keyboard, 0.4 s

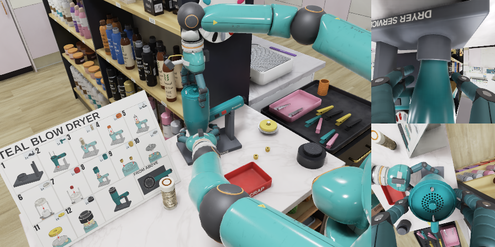R -10 508 816, -1 100 0, -37 -1 93, 78, tips 0 -50 146, 12 45 147, -12 45 147. L -11 650 814, -9 34 94, -100 -1 -9, 74, tips 0 46 145, 12 -45 146, -12 -46 147. Base. Camera 735, -5 60 80, 100 8 0

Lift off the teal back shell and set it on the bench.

R> r8 x16 thumb 0 10 -1 index 0 -9 -1 middle 0 -8 -1
